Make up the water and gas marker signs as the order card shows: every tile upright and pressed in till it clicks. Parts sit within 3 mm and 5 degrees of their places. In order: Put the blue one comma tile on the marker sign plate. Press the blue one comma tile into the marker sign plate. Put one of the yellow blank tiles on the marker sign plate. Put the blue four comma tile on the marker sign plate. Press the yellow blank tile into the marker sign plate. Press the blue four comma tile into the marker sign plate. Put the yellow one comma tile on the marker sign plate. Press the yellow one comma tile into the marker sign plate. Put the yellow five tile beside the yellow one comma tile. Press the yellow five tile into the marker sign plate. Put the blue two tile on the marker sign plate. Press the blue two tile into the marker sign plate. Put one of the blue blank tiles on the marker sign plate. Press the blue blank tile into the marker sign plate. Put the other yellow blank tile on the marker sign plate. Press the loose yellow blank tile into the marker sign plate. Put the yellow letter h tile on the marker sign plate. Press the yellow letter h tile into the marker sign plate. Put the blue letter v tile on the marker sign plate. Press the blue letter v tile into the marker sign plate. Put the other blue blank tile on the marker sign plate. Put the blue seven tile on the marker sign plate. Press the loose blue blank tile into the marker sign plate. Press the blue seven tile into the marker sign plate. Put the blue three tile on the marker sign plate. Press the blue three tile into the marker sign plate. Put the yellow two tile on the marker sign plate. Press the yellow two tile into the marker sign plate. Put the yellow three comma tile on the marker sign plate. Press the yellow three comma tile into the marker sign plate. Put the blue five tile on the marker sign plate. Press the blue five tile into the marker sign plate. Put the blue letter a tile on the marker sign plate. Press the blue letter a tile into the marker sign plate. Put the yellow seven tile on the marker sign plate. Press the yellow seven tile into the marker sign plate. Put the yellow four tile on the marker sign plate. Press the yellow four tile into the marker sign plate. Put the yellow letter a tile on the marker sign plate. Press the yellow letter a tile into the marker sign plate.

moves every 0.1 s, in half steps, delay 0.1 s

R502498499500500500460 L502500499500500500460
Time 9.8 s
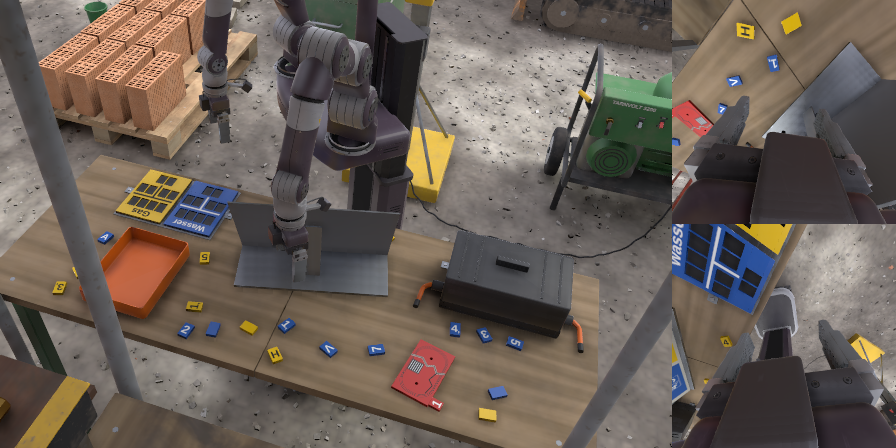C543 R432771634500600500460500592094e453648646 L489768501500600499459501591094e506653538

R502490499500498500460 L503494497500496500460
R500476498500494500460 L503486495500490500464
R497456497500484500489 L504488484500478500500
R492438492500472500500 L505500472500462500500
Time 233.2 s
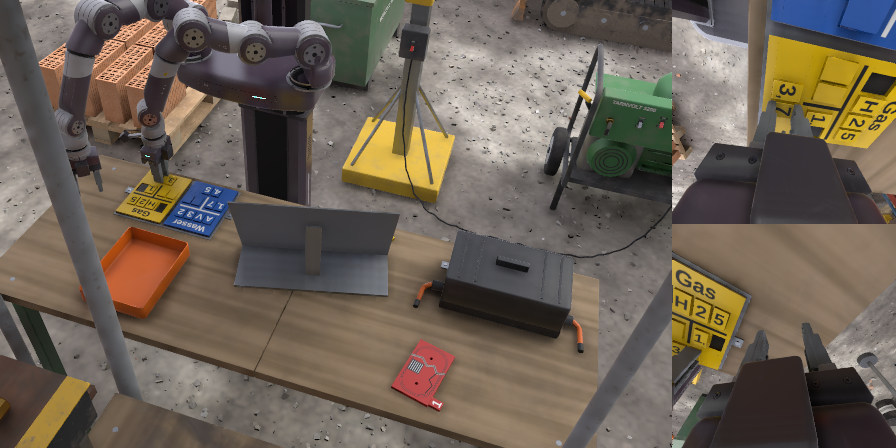C543 R342797594500600500408500461050e366683625 L386810624499600500470499405024e421693633

hold
hold
L504516501
L506500501
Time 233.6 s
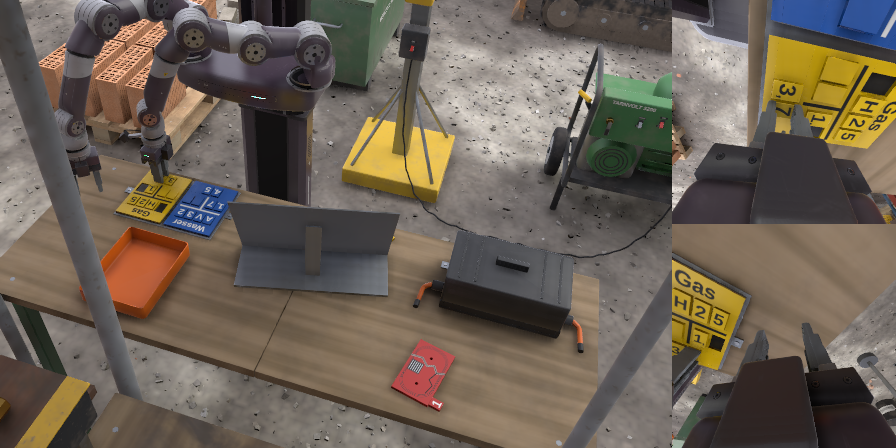C543 R342797594500600500408500461050e366683625 L386810624500600500470500405024e421693633

L510482500500498500500
L519466498500496500526
L544462490500494500500
L572470482500490500500
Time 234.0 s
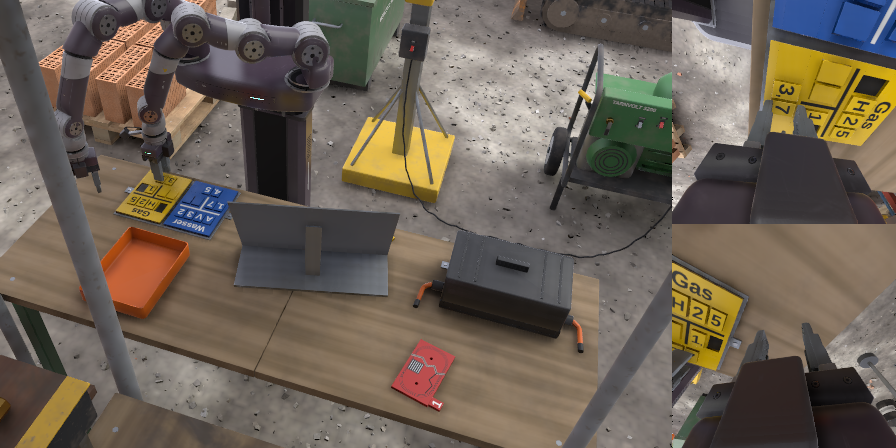C543 R341798594500600500408500461050e366683625 L388806623500600500472500404047e422688633

L597480472500484500500
R502498500 L615486466500478500500
R506486501 L628490463500476498500
R516472502 L633490462500476498500
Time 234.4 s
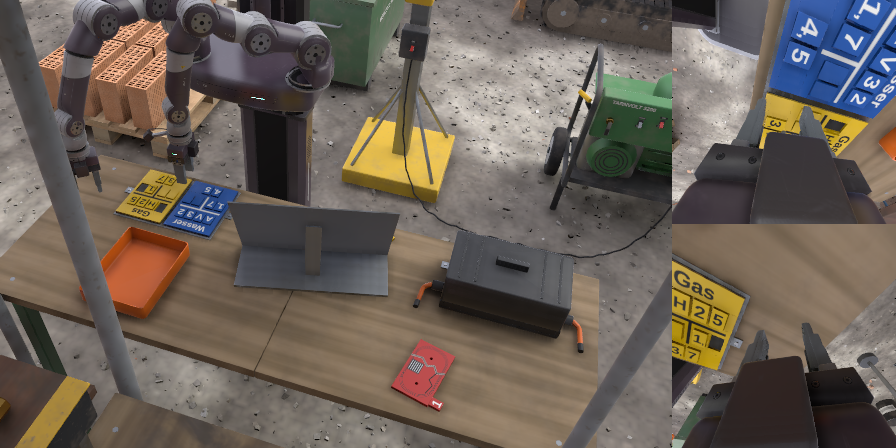C543 R342797594500600500408500461050e366683625 L409802617499600500484500401050e428678626

R540472504 L633490462500478500500
R567480504 L632490464500478500500
R594490504 L634492464500476500500
R613494502 L633494462500476498500
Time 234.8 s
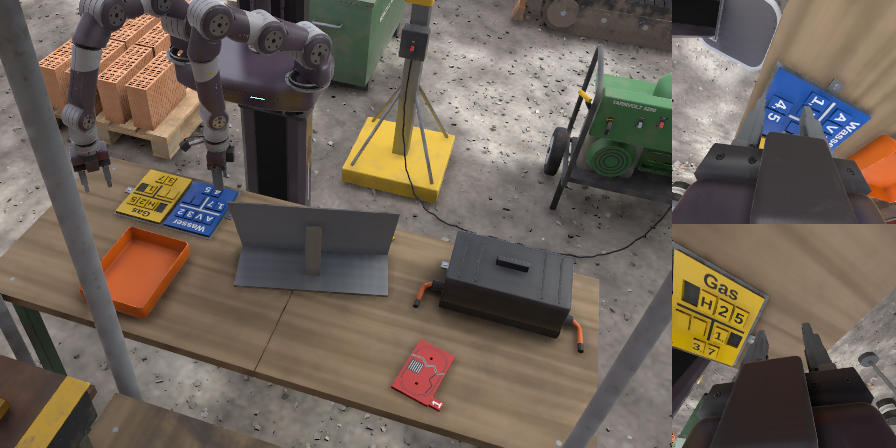C543 R352792594500600500408500461050e371677625 L436800608499600500501500400050e438673612

R629498504 L633496460499476498500
R636500506 L633496462499476498500
R640502507 L633498462499476498500
R642502508 L633500462500476498500
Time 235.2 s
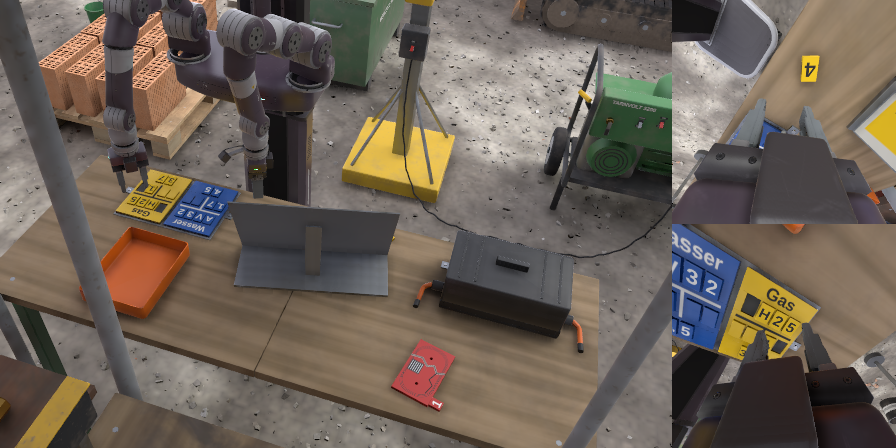C543 R379792594499600500408499461050e386673622 L464799599499600500518500402050e457672594

R641504505 L633500462500476498500
R640506507 L631502460499478498500
R639508505 L631502462499478498500
R638510507 L631504462499476498500
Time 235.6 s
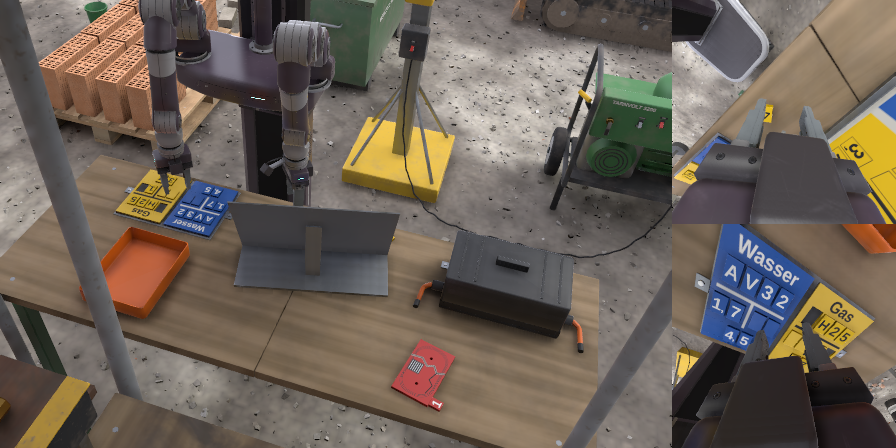C543 R408794594499600500408499461050e406672620 L492800590499600501534501406050e488672583

R638512507 L629504459499476498500
R638512507 L629506459499476498500
R639514505 L629506459499476498500
R636516506 L629506461500476498500
